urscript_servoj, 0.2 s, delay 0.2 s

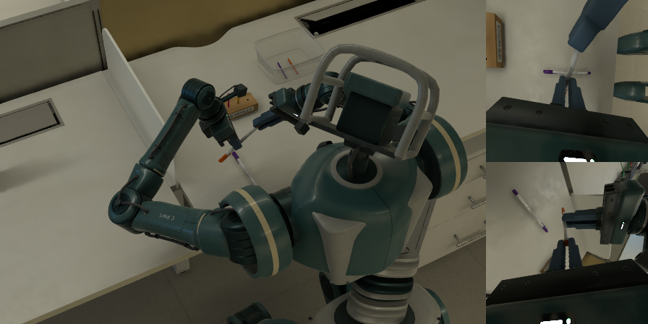R joints 49 28 -44 132 -127 84 -84, 405 0 158, 43 62 -65, 13 67 73, 8. L joints 63 32 -51 108 88 -98 148, 414 63 112, -9 -41 -91, -98 19 1, 8. Torso joints 246. Base. Camera -682 635 1466, 58 -31 -76, -47 -88 0
servoj([0.8568, 0.4862, -0.7699, 2.3085, -2.2148, 1.4713, -1.4632]) # right
rq_move(236) # right
servoj([1.0913, 0.5588, -0.8985, 1.8845, 1.5336, -1.7034, 2.5807]) # left
rq_move(237) # left
set_torso([0.246])
set_base([0.000, 0.000, 0.0000])

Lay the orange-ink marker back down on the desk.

rq_move(209) # right
servoj([1.0914, 0.5589, -0.8990, 1.8844, 1.5328, -1.7041, 2.5808]) # left
rq_move(255) # left
set_base([0.000, 0.000, 0.0001])
